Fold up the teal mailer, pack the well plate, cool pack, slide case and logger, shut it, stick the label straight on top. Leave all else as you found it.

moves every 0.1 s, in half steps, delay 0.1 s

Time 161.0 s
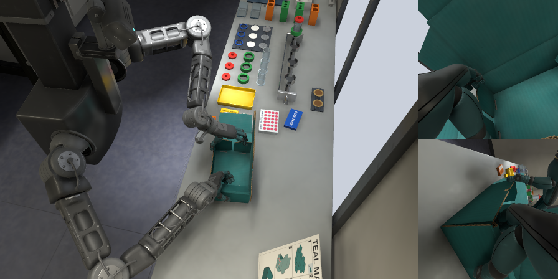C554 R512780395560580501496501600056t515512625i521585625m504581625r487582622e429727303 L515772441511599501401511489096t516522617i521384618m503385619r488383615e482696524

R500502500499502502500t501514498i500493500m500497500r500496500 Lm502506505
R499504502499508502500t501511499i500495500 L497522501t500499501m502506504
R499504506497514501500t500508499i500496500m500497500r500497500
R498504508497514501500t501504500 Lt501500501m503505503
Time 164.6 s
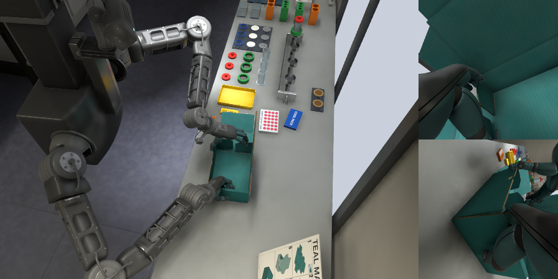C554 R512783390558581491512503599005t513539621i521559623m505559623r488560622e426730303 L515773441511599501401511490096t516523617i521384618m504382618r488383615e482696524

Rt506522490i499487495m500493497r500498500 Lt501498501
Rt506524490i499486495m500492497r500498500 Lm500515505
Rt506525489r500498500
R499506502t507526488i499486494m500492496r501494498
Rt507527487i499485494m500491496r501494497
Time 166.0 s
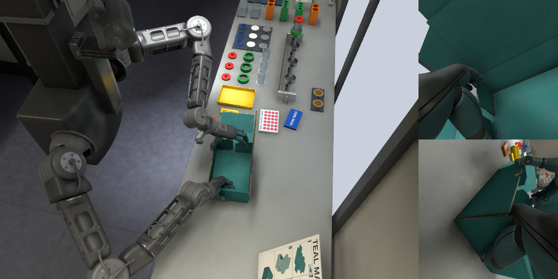C554 R512786391558580485515508599006t515537623i521557624m504557623r487556622e428733305 L515773441511599501401511490096t515522617i521384618m504382619r488383615e482696524

R496530500496504500500 Lm500516505
R496532500
Rt502509497
Lt502499501
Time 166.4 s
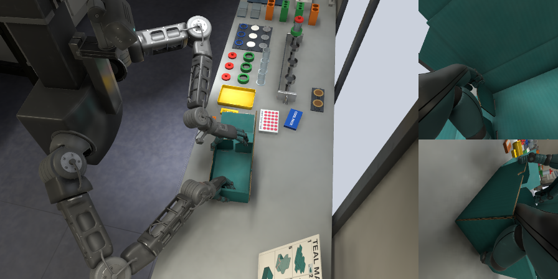C554 R512787391556581483517509598007t514536623i521557624m504557624r487556621e428734306 L515773441511599501401511489096t515522617i521384618m504384619r488383615e482696524

hold
hold
R495528497501498494500 Lm501515505
R495528497503496490500 L491520504
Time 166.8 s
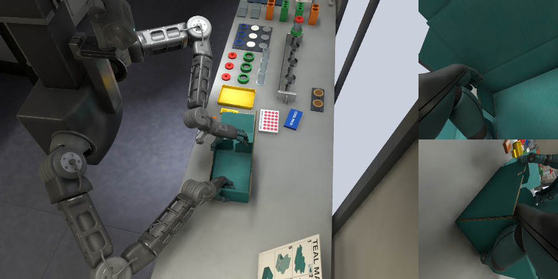C554 R512787391556581484516509598007t513535623i521557624m504557624r487556621e428733306 L515772441511599501401511489096t515523617i521384618m504384619r488383615e482696524

R496530495504494488500 Lm501514505
R495532493504494488500
R495534493505494487500m500501500 Lt501498501
R494536490505494487500i500501500 Lm500513504
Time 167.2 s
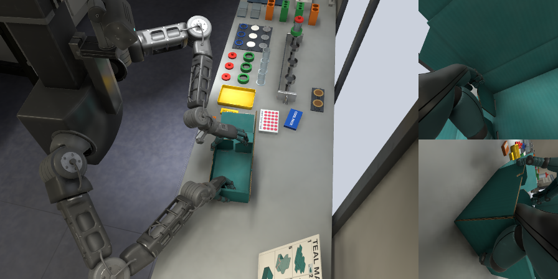C554 R513787392558580486515506599009t515533624i521556624m504557624r487555621e428733305 L515772441511599501401511489096t516523617i521384618m505384620r488383615e482696524

R494536490506492485500t501512497
R492538489506492483500 Lt500498501m500512504
hold
Lm500511504
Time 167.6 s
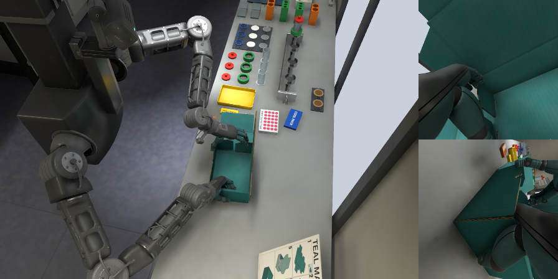C554 R513786392560579489513503599012t516531625i521557624m504558624r487555621e427733304 L516772441511599501401511489096t516524617i521384618m504385620r488383615e482696524

R492540489 Lt499497501
R492540489 Lm500510504
Lt498497501
Lm500509504
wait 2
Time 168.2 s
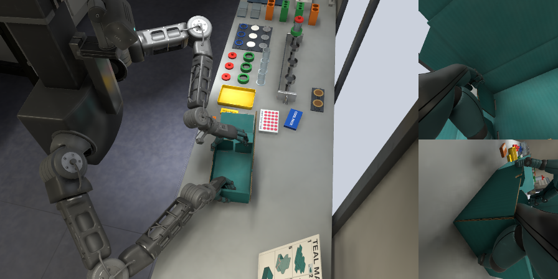C554 R513786392560579489513504599012t516531624i521557624m504558624r487555621e427733304 L515772441511599501401511489096t516523617i521384618m504384620r488383615e482696524

Lt498498501m500509504
hold
Lm500508503
Lt498497501
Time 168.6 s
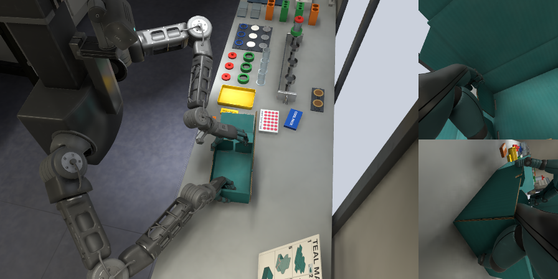C554 R513786391560579489513504599012t516531625i521557624m504558624r487555621e427733304 L515772440511599501401511489096t515523617i521384618m504384620r488383615e482696524

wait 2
Lm501507504
hold
Lt499498501
hold
Lt500498501m501507503
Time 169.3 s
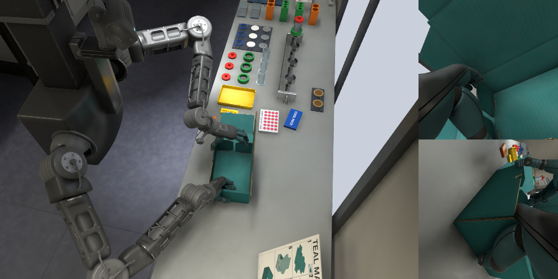C554 R513786391560579489513503599012t516530625i521557624m504558624r487555621e427732304 L515772440511599501401511489096t514522617i521384618m504384619r488383615e482696524

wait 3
R490534493 Lm500506503
R490528493t502523492i500495498m500497499r500499500 Lt501499500
R492522494t504535485i499488495m500494497r501498499
R491516495503496486500t504538482i499486494m500493497r501497499
R490512497t504538482m500494498
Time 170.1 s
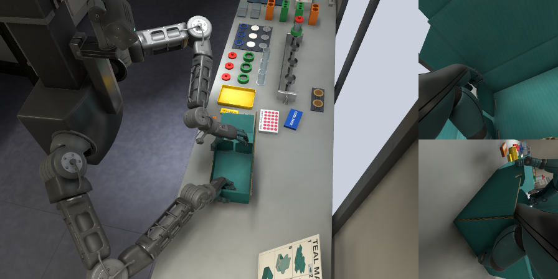C554 R513786391560579488514504599005t516533624i520552622m504554622r488554620e427732304 L515773441511599501401511489096t515522617i521384618m504383619r488383615e482696524

R491508500505494487500
R491506500
Ri500489495 Lt499500500
hold
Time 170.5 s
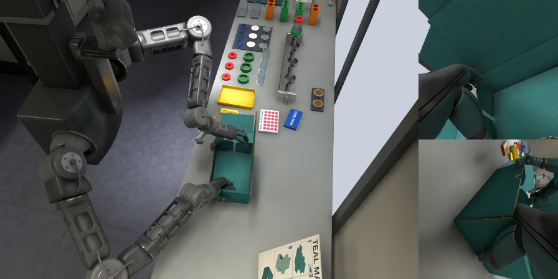C554 R513786390561578487514505599004t517534624i519553622m504553623r488554620e426733304 L515772441511599501401511489096t515523617i521384618m504383619r488383615e482696524

Lt499501500
hold
Rt503536482 Lt500501500
Lm499507504
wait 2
R491512500m501495497
R491518500
R491522500t502536482 Lm499507503
R492526498t503536481m500496498
R492530498
R492536498
R490540497
R490544497i501490495
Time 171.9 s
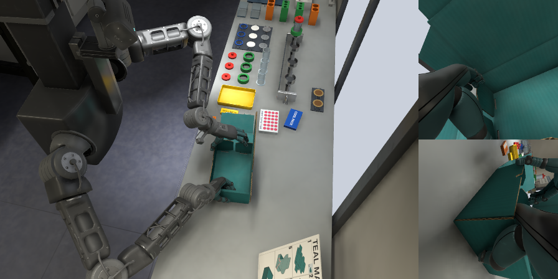C554 R513786391561579487515505599004t516534624i519552622m505553622r488553620e426733304 L515772440511599501401511489096t515523617i521384618m504383619r488383615e482696524

hold
Rr500499500 Lm500506503
Lt501499500
hold
R490542497t503534484i499492496m500498499
R490534497t502527489i500496498m500500501
R490526497504494488500t501522492i500499500m500502501r500501500 Lm501506504
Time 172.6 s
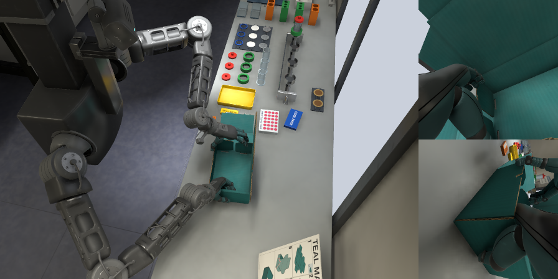C554 R513786391560579487515505599004t516533624i520552622m505553622r488553620e426733304 L515773440511599501401511489096t515522617i521384618m503383619r488383615e482696524

R492516498t501518494i500501500m500502501
R492506498505494489500t500515496i500502501m500502501r500501501
R492498498t500513496i500502501m500502501r499501501
R494492499505494491500t500511497
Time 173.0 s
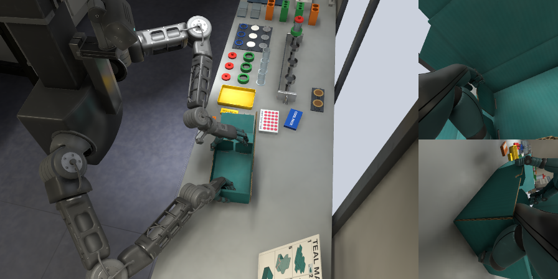C554 R513786390561579488514505599007t516534625i521556624m504556624r488555621e426732304 L515773441511599501401511489096t515522617i521384618m505382619r488383615e482696524

R502492501504494493500t500510497r500499500 Lt500501500m499507503
R512494499t499508497m500501500
R518496500504496497500
R518498500t498508498 Lm499510504
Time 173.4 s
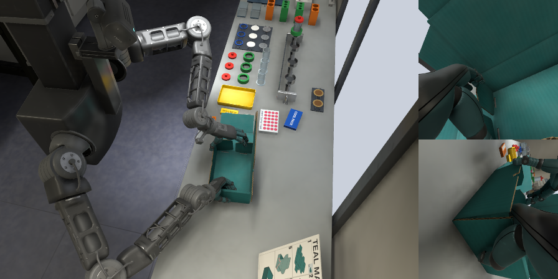C554 R514785390562578489513504599008t517534624i521556624m504557624r488555622e426732303 L515773441511599501401511489096t516524617i521384618m504380618r488383615e482696524

R517498502502498501500t499508498i500502500r500500499 Lt499499500
R515498501 Lm500512504
R511498501502500501500
Lm501514504
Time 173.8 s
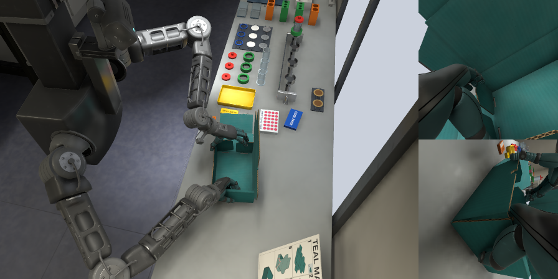C554 R518784390561579490512503599009t517533625i521558624m504557624r488556621e429731304 L515773441510599501401511489096t515523617i521384618m502379618r488383615e482696524

Rr500500501 Lm502514505
Lm502515505
Lm502516505
Rr500498499
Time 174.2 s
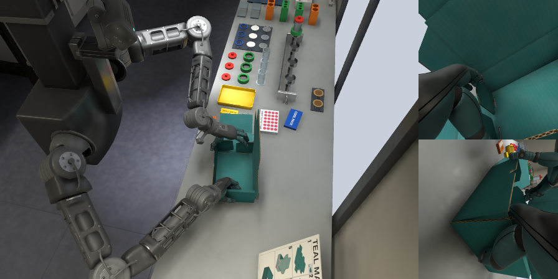C554 R518784390561579490512503599009t517534625i521558624m504557624r488557622e429731304 L515773441510599501401511489096t515523617i521384618m503380618r488383615e482696524

Lm502517505
R498502504t500517494i500495498m500498499r500497499 Lt501500500
R498504504t502529487i500488495m500494497r501496498 Lm501517505
Rt503536482i499485494m500492497r501495498 Lm500517505
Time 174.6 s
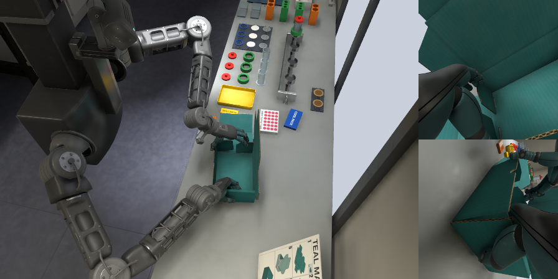C554 R518784389561579490512503599006t516535624i521556623m504557624r487556622e429731304 L515773441511599501401511489096t515523617i521384618m505381618r488383615e482696524

R497502505m500493497r501494498 Lm500518506
R497504505m500493497r500495498
Lt500499501
R497506505i501487494r501494498
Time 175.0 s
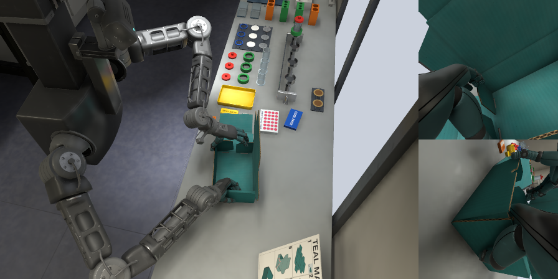C554 R518785389561579490512503599004t516536624i519554623m504556624r487556622e429731304 L515773441511599501401511489096t516523617i521384618m505382619r488383615e482696524

R497510505 Lm500518505
R497514505 Lm499518505
R495520504
R495524504 Lm499519505
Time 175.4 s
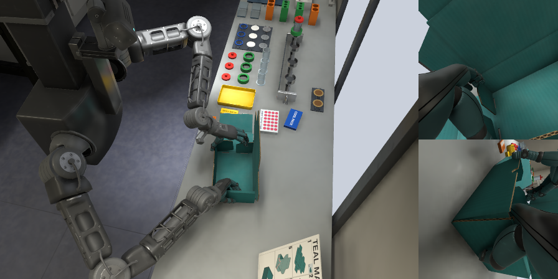C554 R518785389561578491512503599004t516536624i522554623m504555623r488555622e429731305 L515773440511599501401511489096t515524617i521384618m504382619r488383615e482696524

R495530504 Lt500498501
R496536503
R495540502
R495542502
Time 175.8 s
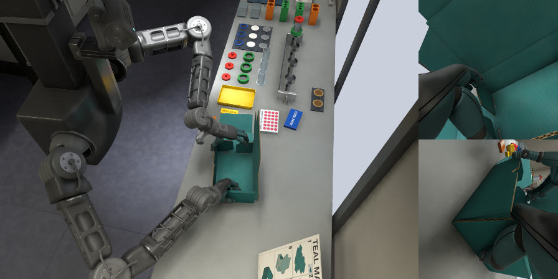C554 R518786389561578491512502599003t516535624i522553622m504554623r488555621e429732305 L515773440511599501401511489096t515524617i521384618m503382619r488383615e482696524

Lm501519505
hold
hold
Lt501497501
Rt504533484i498490496m501495498r500496498
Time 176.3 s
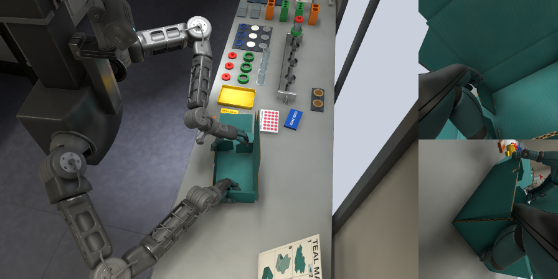C554 R518786390561579491512503599004t515535624i522553622m504554623r488555621e429732305 L516773440511599501401511489096t515523617i521384618m504382619r488383615e482696524

Rt503529487i498493497m501496499 Lm500520505
R495542502t503526489i498494498m500497499r500497499
R496542503t503524490i499495498m500498499r500498499
Rt503523492i500496499
R497542501t503522492i500497499m500499500
Rt503521493
